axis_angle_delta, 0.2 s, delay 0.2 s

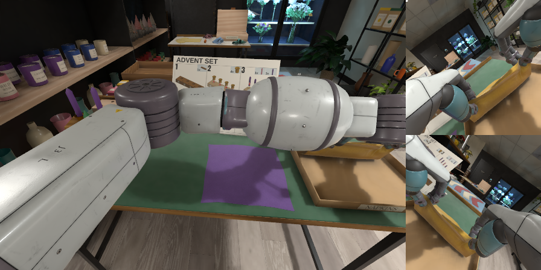R 728 -537 97, 28 1 -96, 94 17 28, 0, tips 22 52 151, 31 68 153, 6 66 153. L 731 -352 85, 27 0 -96, -95 17 -26, 0, tips 21 -52 151, 29 -70 154, 7 -67 152. Base. Head 4 37. Camera 263 6 447, 80 6 -60, 7 -100 0

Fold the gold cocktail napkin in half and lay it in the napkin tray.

right position: -2.6 0.0 -1.5; rotation: 0.02 -0.86 0.51 0.9; thumb: 0.2 2.0 -0.8; index: -0.1 -1.4 -0.6; middle: 0.0 -0.6 -0.3
left position: -2.5 0.0 -1.1; rotation: 0.02 -1.00 -0.09 1.1; thumb: 0.2 -1.9 -0.8; index: 0.0 1.5 -0.6; middle: 0.0 0.4 -0.2
base: 0.0 0.0 0.0
head: 0.1 0.0
